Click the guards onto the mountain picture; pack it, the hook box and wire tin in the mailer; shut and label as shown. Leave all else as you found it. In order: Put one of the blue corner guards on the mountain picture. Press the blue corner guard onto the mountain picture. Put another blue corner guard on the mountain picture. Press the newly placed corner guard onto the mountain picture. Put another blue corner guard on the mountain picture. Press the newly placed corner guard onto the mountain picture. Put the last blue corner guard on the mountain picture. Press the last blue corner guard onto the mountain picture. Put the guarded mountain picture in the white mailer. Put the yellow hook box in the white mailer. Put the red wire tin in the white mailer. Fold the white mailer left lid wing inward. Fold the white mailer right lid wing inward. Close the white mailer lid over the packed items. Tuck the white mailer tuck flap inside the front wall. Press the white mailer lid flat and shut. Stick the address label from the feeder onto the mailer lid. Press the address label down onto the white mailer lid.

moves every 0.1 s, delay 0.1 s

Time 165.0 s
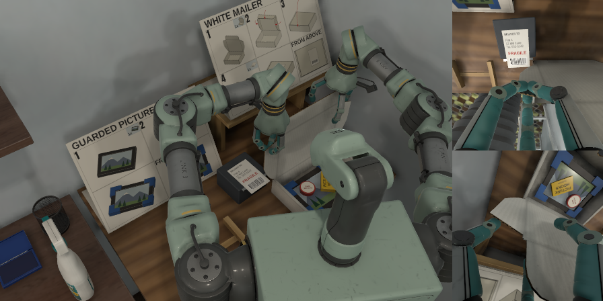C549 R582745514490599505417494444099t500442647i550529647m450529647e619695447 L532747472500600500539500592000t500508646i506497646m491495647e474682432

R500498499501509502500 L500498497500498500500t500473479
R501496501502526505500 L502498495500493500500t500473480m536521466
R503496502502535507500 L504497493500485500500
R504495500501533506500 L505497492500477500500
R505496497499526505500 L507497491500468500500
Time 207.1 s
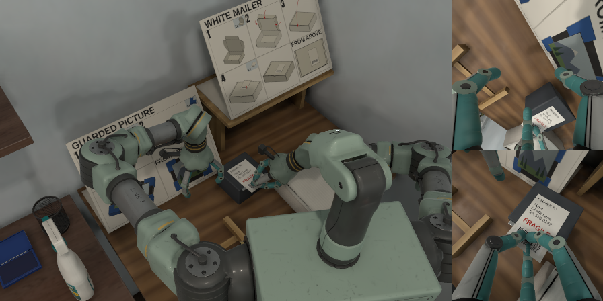C549 R525781469438576516559532574007t500488647i506502645m486508648e629725437 L481773464500600500448500586100t500558647i550471647m450471647e436696413

Ri498502500
hold
Ri498503499
hold
hold
R501499499t500507499i498499501m503498498
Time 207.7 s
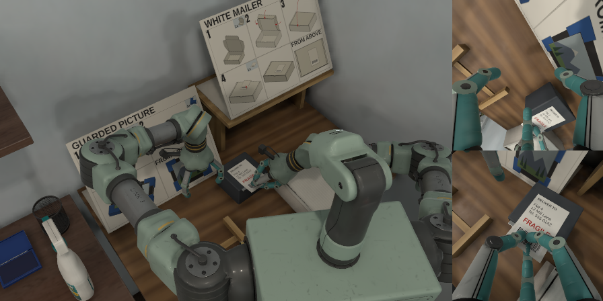C549 R525781469438576517559532574007t500488647i506503645m486508648e629725437 L481773464500600500448500586100t500558647i550471647m450471647e436696413

R501498499
R501497499t500507499
R500496499t500505497i498499498m509495496
R500494500t500510493i491495493m516490491
R499491502t500516490i485491488m522487486
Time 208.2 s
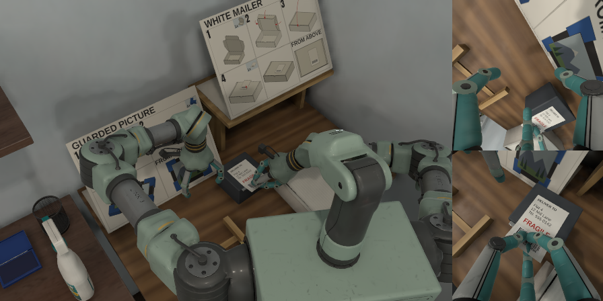C549 R525780469438576516559532574005t500491648i504503646m486508648e629725437 L481773464500600500448500586100t500558647i550471647m450471647e436696413

R497489502i485490489m522487486
R497488503
R496486503
R495484505t500512494i489492492m515492491
R493481506t500510495i492494494m512494493
